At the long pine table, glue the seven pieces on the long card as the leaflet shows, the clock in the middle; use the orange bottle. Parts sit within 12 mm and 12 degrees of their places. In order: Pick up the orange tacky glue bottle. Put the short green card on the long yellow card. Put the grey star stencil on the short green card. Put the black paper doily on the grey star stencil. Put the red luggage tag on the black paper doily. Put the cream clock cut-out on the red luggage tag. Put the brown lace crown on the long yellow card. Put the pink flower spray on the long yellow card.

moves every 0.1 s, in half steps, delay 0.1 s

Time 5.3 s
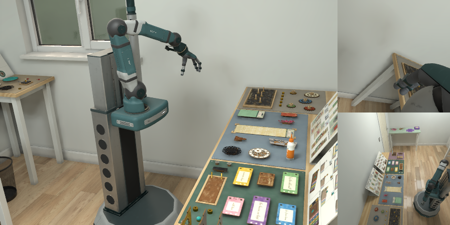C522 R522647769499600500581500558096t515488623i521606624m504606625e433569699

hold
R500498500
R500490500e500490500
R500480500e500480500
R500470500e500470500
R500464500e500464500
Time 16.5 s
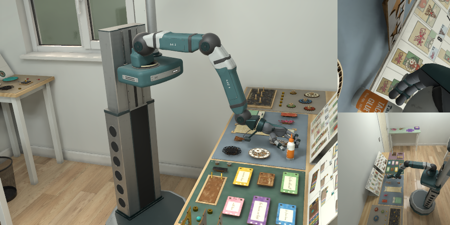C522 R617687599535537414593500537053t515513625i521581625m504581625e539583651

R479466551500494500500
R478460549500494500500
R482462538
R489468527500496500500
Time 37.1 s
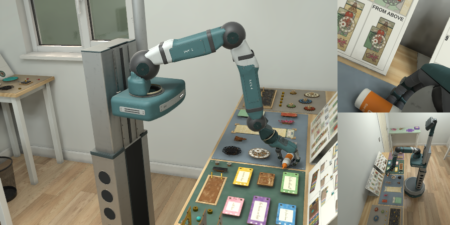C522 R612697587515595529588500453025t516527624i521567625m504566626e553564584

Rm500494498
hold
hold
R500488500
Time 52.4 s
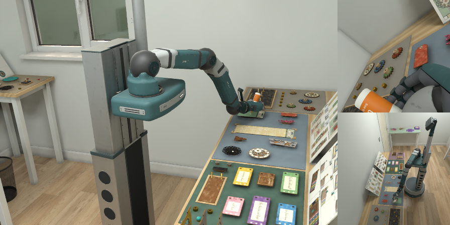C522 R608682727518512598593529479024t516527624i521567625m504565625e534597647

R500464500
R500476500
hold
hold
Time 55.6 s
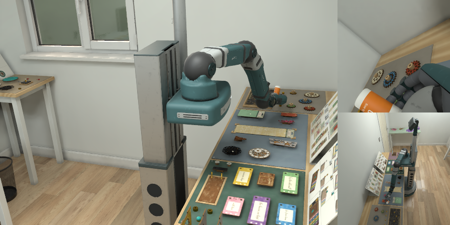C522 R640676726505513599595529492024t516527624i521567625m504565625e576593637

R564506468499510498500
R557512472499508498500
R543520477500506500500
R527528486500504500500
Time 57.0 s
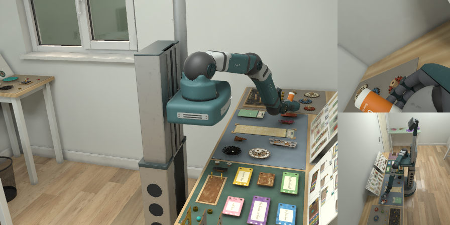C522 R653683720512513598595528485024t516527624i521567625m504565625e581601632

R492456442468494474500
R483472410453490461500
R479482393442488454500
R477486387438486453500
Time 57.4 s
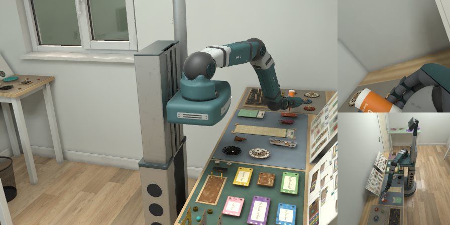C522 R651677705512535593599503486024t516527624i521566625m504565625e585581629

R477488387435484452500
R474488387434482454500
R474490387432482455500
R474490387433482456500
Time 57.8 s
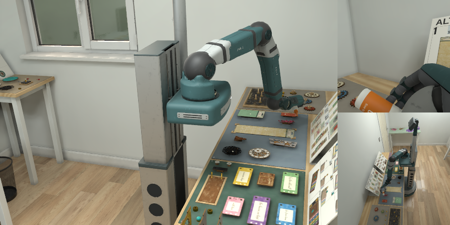C522 R647675680521569570594467504024t516527624i521566625m504565625e588566621

R474492387432480458500
R474492387430480459500
R474494387428478463500
R475496384428478466500
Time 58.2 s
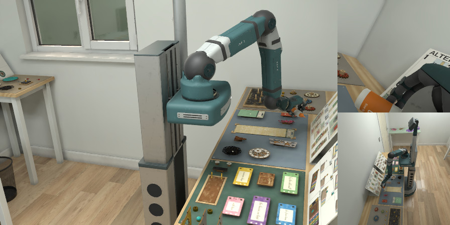C522 R642674655538586535578450538024t516527624i521566625m504565625e589556613

R476496383428478466500
R473498382427478467500
R467500384428478466500t500515496
R457502385430476465500
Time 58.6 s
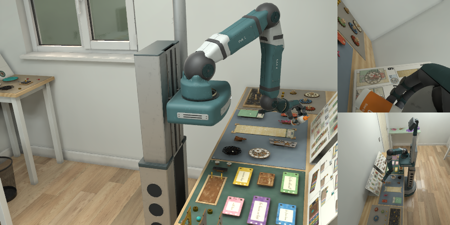C522 R638673630556583498558462572024t516527624i521566625m504565625e591551605

R447506394434478464500
R437512404438478463500
R434520417444482463500
R439528429454486466500
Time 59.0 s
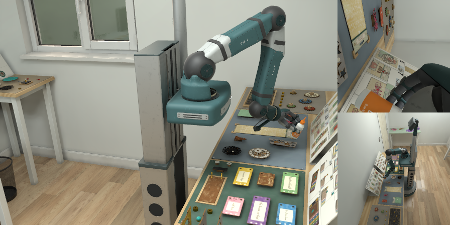C522 R626674609578558476538488592024t515527624i521566625m504565625e597560602

R451544447464490472500
R467554463475494482500
R481556477484498490500
R490550488
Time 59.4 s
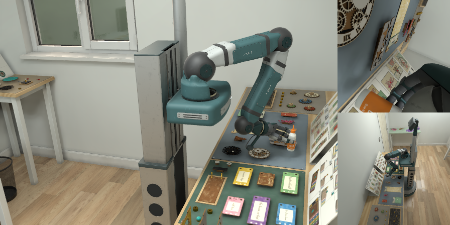C522 R618682599588537470531504595024t515527624i521566625m504565625e602581601

R496538495497500497500
R499528498
R499516498
hold
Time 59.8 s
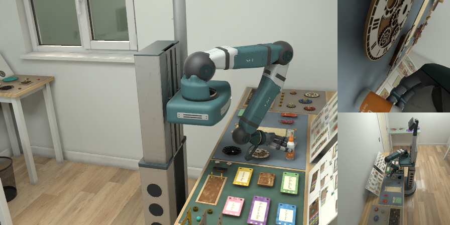C522 R617690598589534470530505595024t515527624i521566625m504565625e602588600

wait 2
Rt501508498i500496499m500497499
R497504500t501500500i500500501m500499500
Rt500498500i500502500m500502500
R496502501t500496500i500504500m500504500
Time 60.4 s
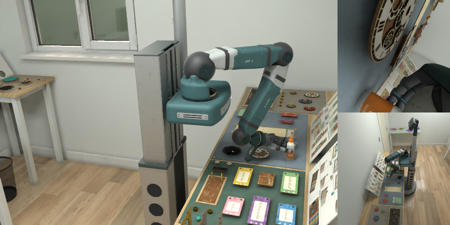C522 R617690598589534470530505595026t514525624i521567625m504566625e602588600

Rt501490500i500511500m500512500
R493498504498498501500t501478500i500524500m500520500
R478492508497496505500t501470500i500531500m500527501
R462484513496492514500t501474499m500527500
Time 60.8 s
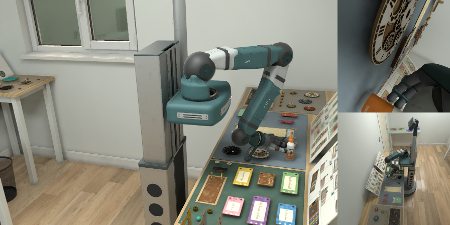C522 R615690598589535470529506595057t515511625i521584626m504581625e602588602

R459476516490492529500t500482498i500513499m500521499
R469472515484494544500i500506499
R485468513486500555500
R499464514491510562500
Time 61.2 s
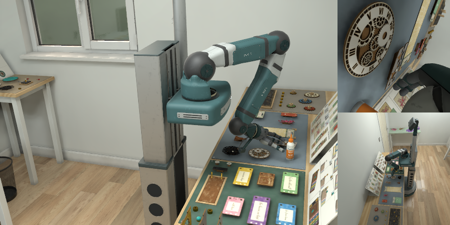C522 R608686601580553471521520596096t515488623i521605625m504606625e597565605

R512462524498520564500
R519462542501524561500
R514468577507518546500
R505474607511510530500
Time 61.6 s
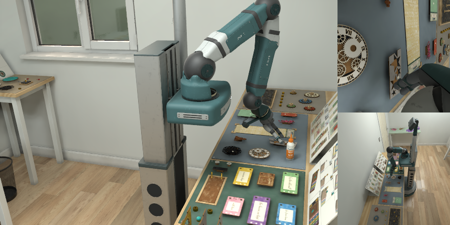C522 R609680607548580462523530593096t515487623i521605624m504607625e583537603

R496482625514502517500
R493486630513498510500
R490488630516498507500
R490488630516500507500
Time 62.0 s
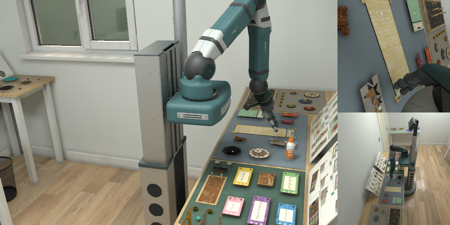C522 R608676632537588469520524595096t515487623i521606624m504607625e574535613

R490488630516502507500
R489488628515502509500
R490490620515504509500
R491490606514504507500
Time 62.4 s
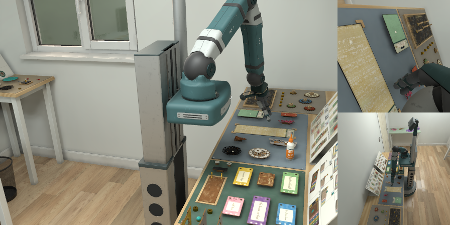C522 R607674658532592478521516597096t515487623i521606624m504607625e568537621

R492492584511504507500
R494494562508502504500
R494498533504502502500
hold
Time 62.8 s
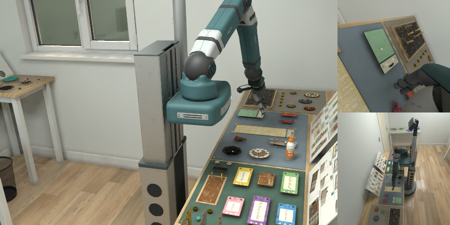C522 R606673674527595483523510597096t515487623i521606624m504607625e565539626

hold
hold
hold
hold
hold
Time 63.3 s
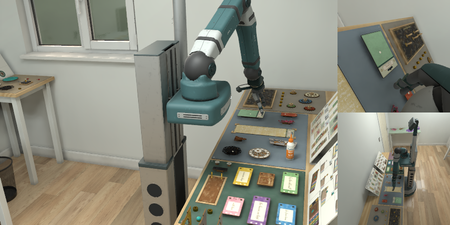C522 R605673675527595484523510597096t515487623i521606624m504607625e565539626

R502500499
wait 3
Rm500499501
Ri498500500m500485500
Ri496500500m501453486
Ri495500499m502444465
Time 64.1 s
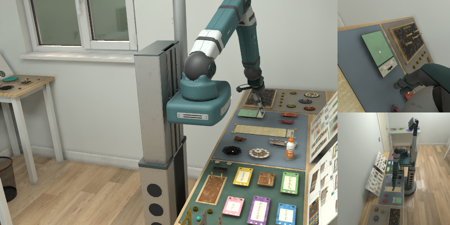C522 R605673675527595484523510597096t515487623i520606624m504598625e565539626

Rm502456453
Rm502480463
Ri499501500
Rm500499493
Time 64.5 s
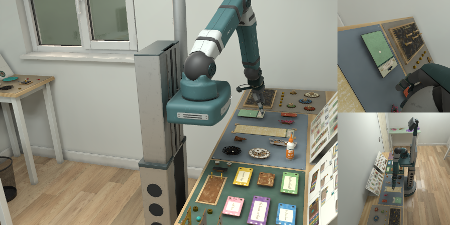C522 R605673675527595484523510597072t515488623i516605623m506544578e565539626

hold
Rt500496499i505506498m500500499
Rt500495498i505505498
Ri505505498
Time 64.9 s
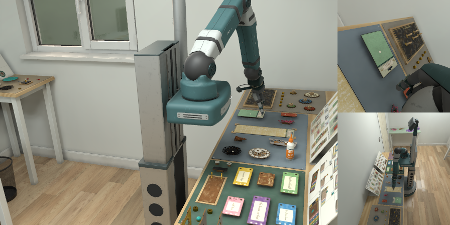C522 R605673675527595484523510597075t515486622i518609623m506544574e565539626

Ri503504498
Ri502502499
hold
Ri500499501
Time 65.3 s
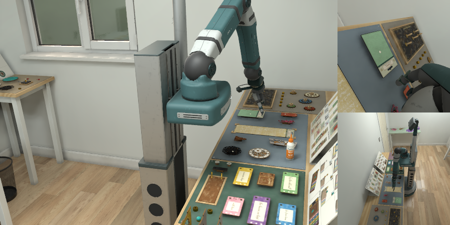C522 R605673675527595484523510597081t515482621i522613621m506543574e565539626

Ri500499501
Ri500500501
Ri500502499
hold
hold
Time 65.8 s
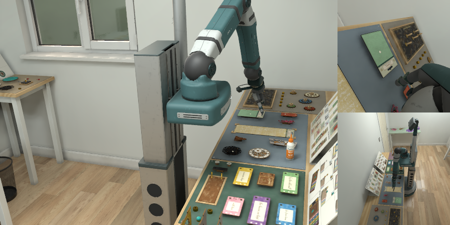C522 R605673675527595484523510597081t515482621i522613621m506543574e565539626

R498506533504502502500
R498514567507504505500
R495522592509506508500
R495526605510508510500
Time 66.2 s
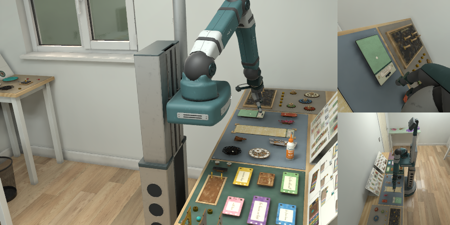C522 R605676686523596487525507597081t515482621i522613621m506543574e565544631

R492526610512510511500
R492526610513510510500
R491524606513510510500
R492522597510510510500
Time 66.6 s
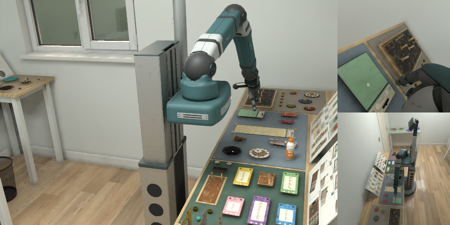C522 R604681709515599493532502595081t515482621i522613621m506543574e563557639

R493518580509508508500
R494514559508506506500
R495508532
R497502513
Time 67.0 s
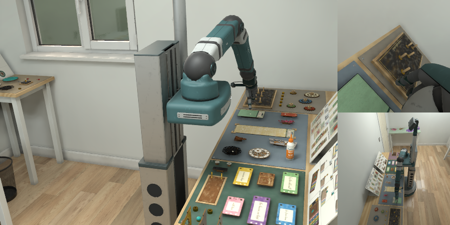C522 R602685722510599496536500593081t515482621i522613621m506543574e562567643

hold
hold
R500518497
R499536496
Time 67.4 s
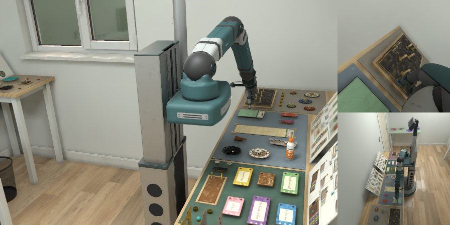C522 R602686722510599497536499593081t515482621i522613621m506543574e562568644

R499544496
R500538497
R500532497503502500500
R499528498
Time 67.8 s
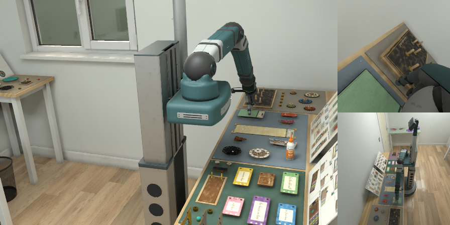C522 R602694722510599497536499593081t515482621i522613621m506543574e563574645

R500522500500500500500
R500518500
hold
hold
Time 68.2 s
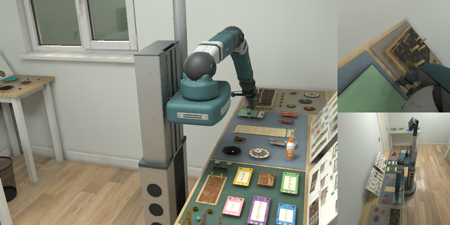C522 R602698722510599497536499593081t515482621i522613621m506543574e563578645

hold
Rt500510503i493488504
hold
Rt501510503
Rt500507502i498495501
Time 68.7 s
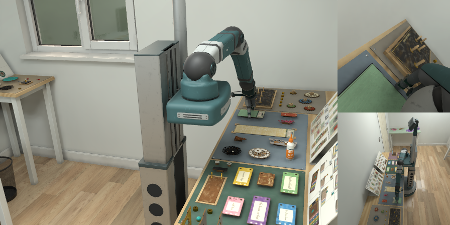C522 R602698722510599497536499593068t515490623i516602625m506543574e563578645

Rt500504502i500497501m500500499
Rm500500498
Rm500500497
hold
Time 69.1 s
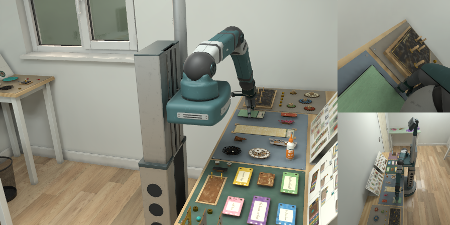C522 R602698722510599497536499593067t515490624i515602625m506544573e563578645

hold
R500484497
R501468492
R506460467499498496500
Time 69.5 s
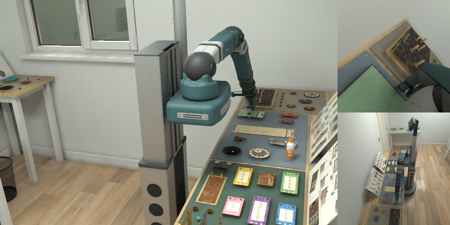C522 R602696722510599497536499593067t515490624i515602625m506543571e563574645

R512464439499498493500
R516478415498498491500
R517492401494496489500
R517498395494496489500
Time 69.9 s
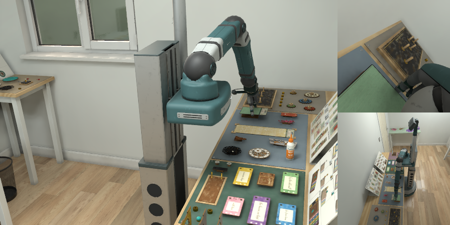C522 R605690708515599497535498594067t515490624i516602625m506543571e566563640

R519500397495498488500t499504501m500500499
R518500402497500490500
R517502411495500491500
R514506426494500492500
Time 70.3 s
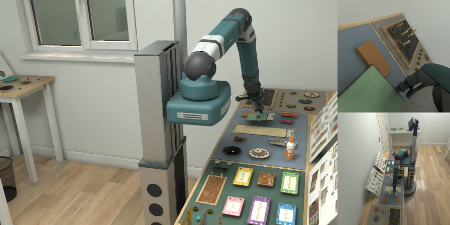C522 R608689687523597494534498594067t514490624i516602625m506543570e570556634

R513516440495500494500
R511526460
R507534476497500497500
R504532489
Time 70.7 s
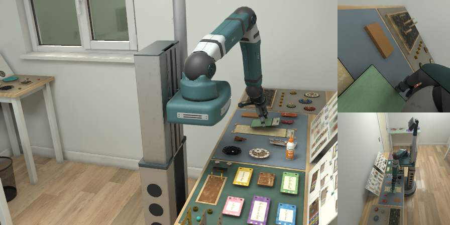C522 R610694676527596492533499594067t514490624i516602625m506543570e574559632

R502522496
R499512498
hold
R500500500
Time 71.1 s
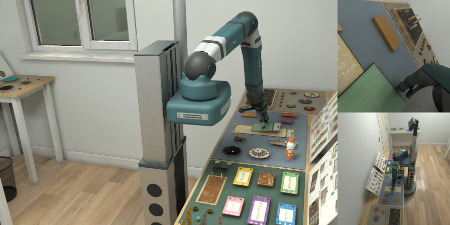C522 R611698675528596491533499594067t514490624i516602625m506543570e575562633

hold
Rt499496498i500502499
hold
Rt499496498
Rt500499500i501501500
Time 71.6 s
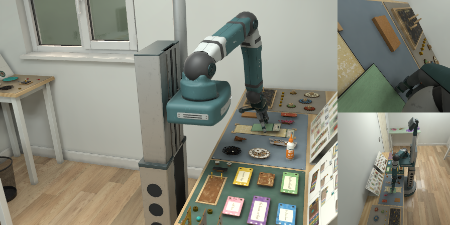C522 R611698675528596491533499594069t513488622i516600625m506543570e575562633

Ri501501500
hold
Rt500499500i501501500
Ri501501500
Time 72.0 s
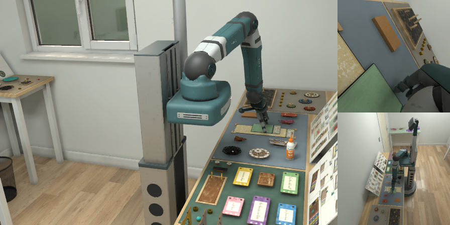C522 R611698675528596491533499594071t513486622i517601625m506543570e575562633

Rt500498499i501501500
Rt500497499i501501500
Rt500499500i501501500
Rt499501500i501501500
Rt500501500i501501500
R500498500i501501500
R500488500t500501501i501501500
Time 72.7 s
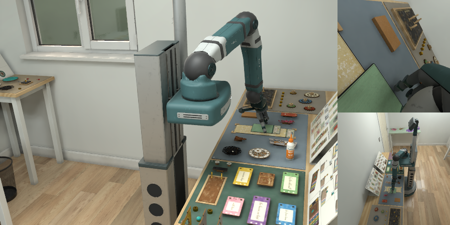C522 R611698675528596491533499594073t513485622i519603625m506543570e575562633

R500476500t497501500i501501500
R500466500i501501500
R500462500t500501500i501501499
R500474500t500500501i501501500
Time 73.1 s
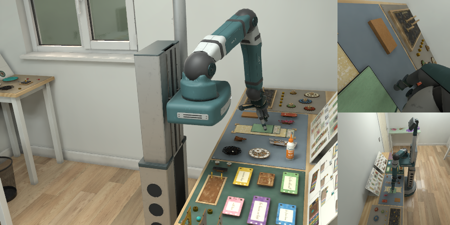C522 R611692676528596491533499594072t511486622i520603625m506543570e573556631

Rt499501500i501502499
Ri501501500
Rt501498499i501501499
R501498494t505509503i494489501m500500504
